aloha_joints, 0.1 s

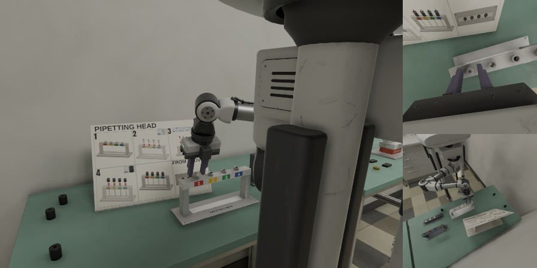R joints 76 90 -79 138 81 -91 -112, 627 -53 150, 31 -4 -95, -12 -99 0, 33. Torso joints 643. Base. Camera 11 322 449, 82 -52 -24, -54 -84 1
[1.332, 1.571, -1.379, 2.402, 1.415, -1.581, -1.962, 0.30, 0.643, 0.000, 0.000, 0.000]

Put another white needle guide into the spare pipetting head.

[1.338, 1.582, -1.362, 2.398, 1.434, -1.585, -1.962, 0.30, 0.647, 0.000, 0.000, 0.000]
